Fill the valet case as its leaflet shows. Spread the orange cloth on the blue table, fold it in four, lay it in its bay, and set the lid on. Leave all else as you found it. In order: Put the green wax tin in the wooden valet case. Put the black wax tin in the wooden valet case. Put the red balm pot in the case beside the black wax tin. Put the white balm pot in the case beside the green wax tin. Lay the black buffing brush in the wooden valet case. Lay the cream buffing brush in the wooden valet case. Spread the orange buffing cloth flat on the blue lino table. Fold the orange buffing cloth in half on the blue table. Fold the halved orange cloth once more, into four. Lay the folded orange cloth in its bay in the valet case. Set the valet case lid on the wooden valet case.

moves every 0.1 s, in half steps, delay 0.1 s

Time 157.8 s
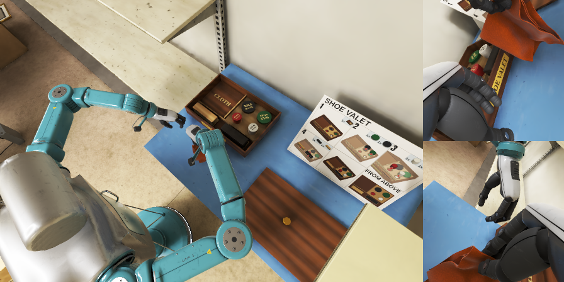C565 R464696344497600504446495584001t514535625i520550625m505551625e496656254 L430716370511599504401511489034t515478624i521429625m505429625e328667379

R571480560506528501500 L443494500499462494500
R564490555506524501500 L444494502499462494500
R548496541504518501500 L449494501500466492500
R533498528502512500500 L453494502502470492500
R517500514502506498500 L463496500501476496500
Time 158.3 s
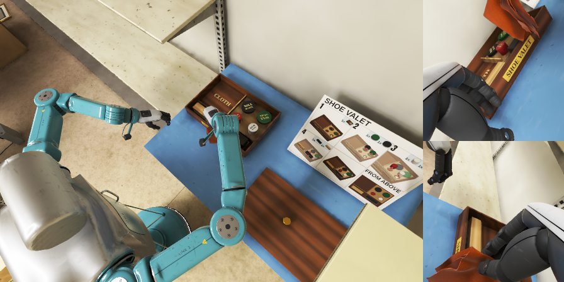C565 R479692357496600508463491593001t513535625i520550625m505551625e492656261 L417714371516598508410518461034t515478624i521429625m505429625e316668377

L477496501500484498500
L490500500
L496500499
hold
hold
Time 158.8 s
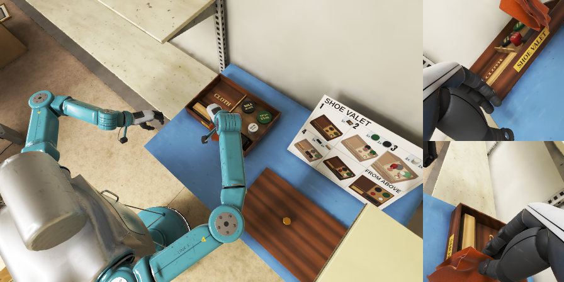C565 R481692358497599509466490593001t513535625i520550625m505551625e492656262 L411714371517598510416520450034t515478624i521429625m505429625e312668375

hold
hold
hold
B501500502
B508498512
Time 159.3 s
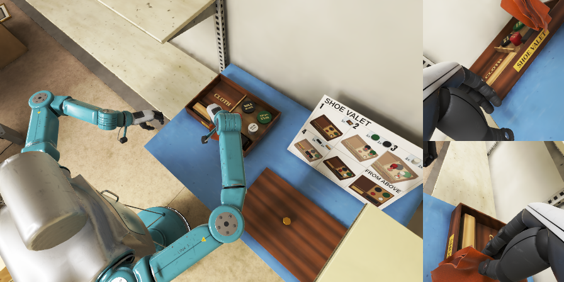C565 R481692358497599509466490593001t513535625i520550625m505551625e492656262 L411714371517598510416520450034t515478624i521429625m505429625e312668375

B519495528
B530493543
B538492555
B543491564
B546491568
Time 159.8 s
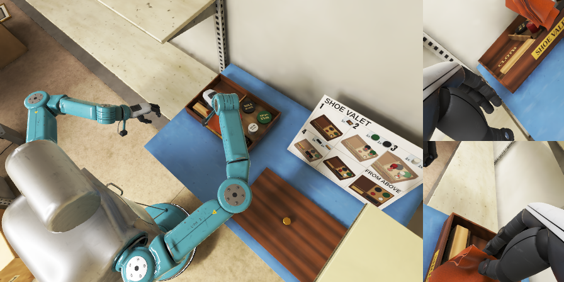C565 R475692383495599509453490587001t513535625i520550625m505551625e500656294 L404714385515598513424520438034t515478624i521429625m505429625e304668375

Ri500490496 B546491568
B543491563
B537492554
B529494543
B519496528
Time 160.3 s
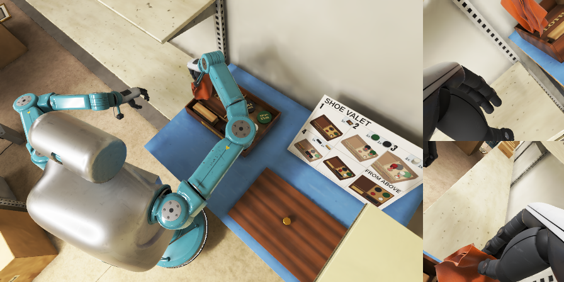C565 R459692418494600507435490575001t514535625i521550625m505551625e504656331 L390714404512598516439520423034t515478624i521429625m505429625e295668372

B508498512
hold
hold
hold
R500502502
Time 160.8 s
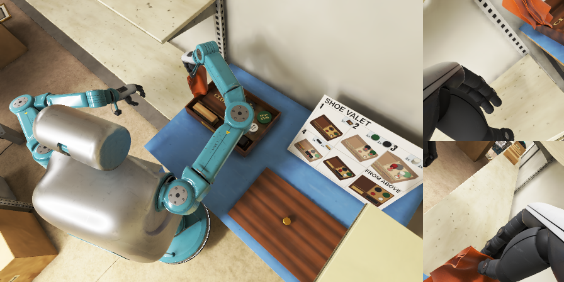C565 R454692425493599507431490572001t514535625i521550625m505551625e503656341 L386713408511598516443520420034t515478624i521429625m505429625e293668372

hold
hold
hold
hold
hold
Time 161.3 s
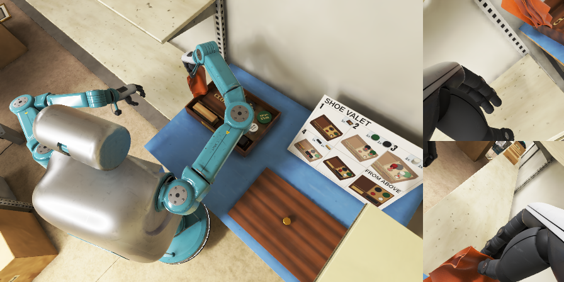C565 R454692425493599507431490572001t514535625i521550625m505551625e503656341 L386714408511598516443520420034t515478624i521429625m505429625e293668372

hold
hold
hold
hold
hold
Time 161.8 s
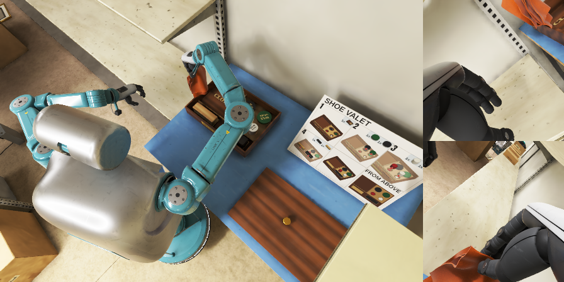C565 R454692425493599507431490572001t514535625i521550625m505551625e503656341 L386714408511598516443520420034t515478624i521429625m505429625e293668372

hold
hold
hold
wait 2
R505508513
R510518529
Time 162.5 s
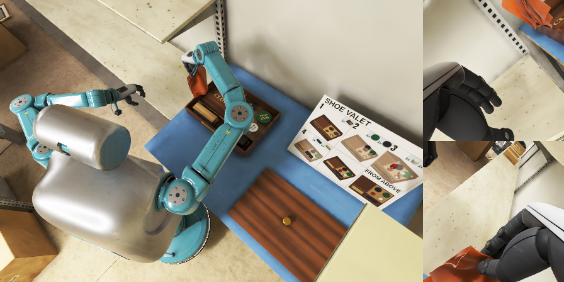C565 R454692425493599507431490572001t514535625i521550625m505551625e503656341 L386714408511598516443520420034t515478624i521429625m505429625e293668372

R514538542500502500500
R517554543
R534568515
R549568480
R566554451
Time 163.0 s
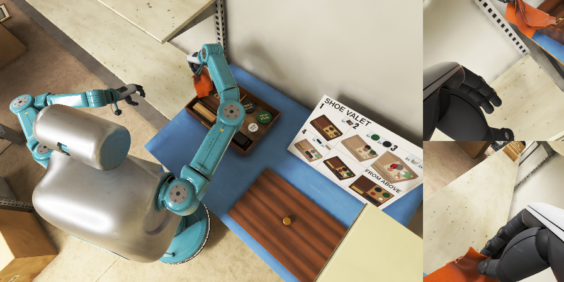C565 R459703433493600507431490572001t514535625i521550625m505551625e497663345 L385714408511598516443520420034t515478624i521429625m505429625e293668372

R573538436e579518437
R574536432e574514432
R569542435e561518435
R559550445497500497500
R549558455493500494500
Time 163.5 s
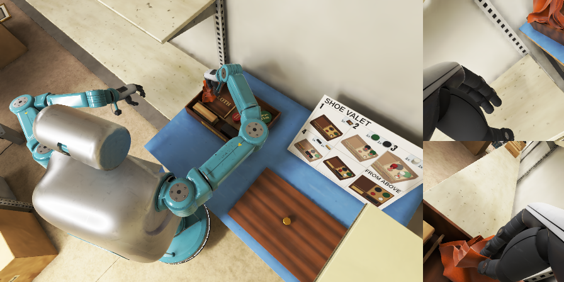C565 R479716416494599508432490572001t514535625i521550625m505551625e518670326 L386713408511598516443520420034t515478624i521429625m505429625e293668372

R538564465491500494500
R533566470491500494500
R526560475493500494500
R520552482495500495500
R515542487497500497500
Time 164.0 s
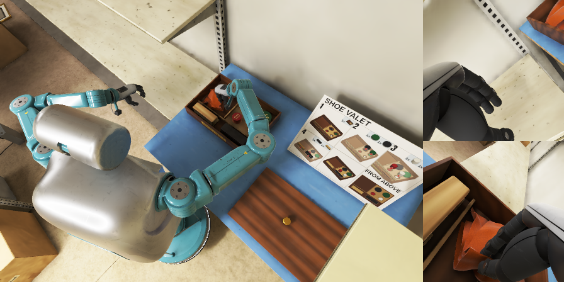C565 R488732407499600501431498573001t514535625i521550625m505551625e520676322 L386714408511598516443520420034t515478624i521429625m505429625e293668372

R510534490
R505518495t502509497i500497499m499501500
Rt501498499i500512502m499511501
Rt501491499i500518500m499516500
Rt501488500i500519499m500517500
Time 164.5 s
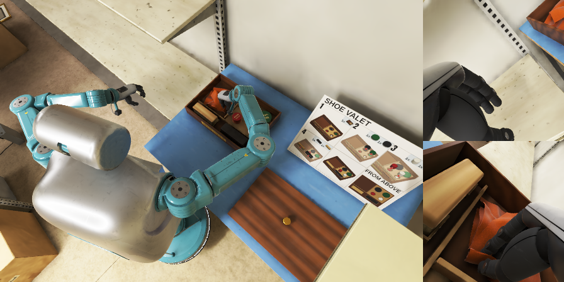C565 R490738406499600500431499573002t514535624i521552626m504554625e520678321 L386714408511598516443520420034t515478624i521429625m505429625e293668372

Rt500491501i500515498m500510500
Ri500509499
Ri500501500
Ri500498501
Rt500499500i500497501
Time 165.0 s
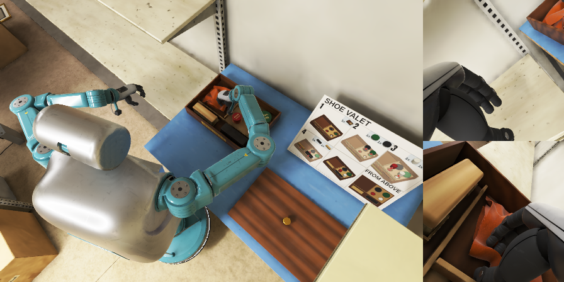C565 R490738406500600500431499573031t515525625i521573625m504570625e520678321 L385714408511598516443520420034t515478624i521429625m505429625e293668372

R500500500
hold
R500500502
hold
R500496500t500498500
R500482500t500499500e504484501
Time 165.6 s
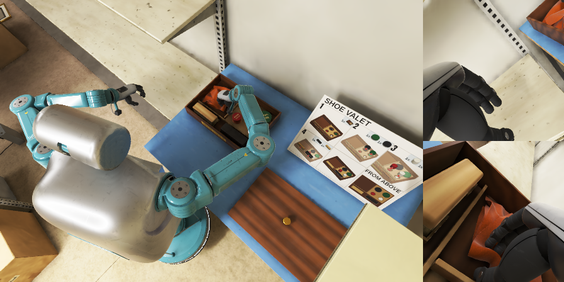C565 R490738406500600500431500573030t515525625i521570626m504570625e520678321 L386714408511598516443520420034t515478624i521429625m505429625e293668372

R500466500
R498448502t500501500
R498436500
R500424502502500502500
R498422502503500503500
